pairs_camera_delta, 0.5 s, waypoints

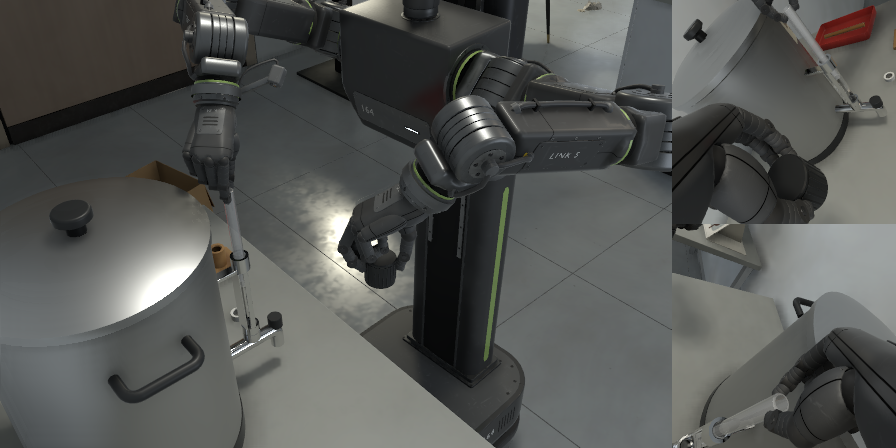R -147 -43 941, 4 81 59, -12 59 -80, 3, tips 10 28 104, 14 50 105, 5 38 53, -8 36 47, -18 35 43. L 53 45 837, 4 81 59, 99 3 -12, 31, tips 12 -16 104, 20 -60 105, 5 -60 104, -9 -36 47, -18 -35 43. Base. Camera 875, -4 -81 -59

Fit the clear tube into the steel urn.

R: position x=+2 y=+45 z=+34 rotation rx=+0.3 ry=+0.0 rz=-0.1 grip=-3 thumb thumb_x=+6 thumb_y=+25 thumb_z=-11 index index_x=+5 index_y=-25 index_z=-13 middle middle_x=+0 middle_y=+0 middle_z=+1 ring ring_x=+0 ring_y=+0 ring_z=+0 little little_x=+0 little_y=+0 little_z=+0 | L: position x=-1 y=+0 z=+0 rotation rx=+0.2 ry=-0.5 rz=-0.1 grip=-15 thumb thumb_x=+2 thumb_y=-16 thumb_z=-3 index index_x=-1 index_y=+8 index_z=-2 middle middle_x=-1 middle_y=+7 middle_z=-2 ring ring_x=+0 ring_y=+0 ring_z=+0 little little_x=+0 little_y=+0 little_z=+0
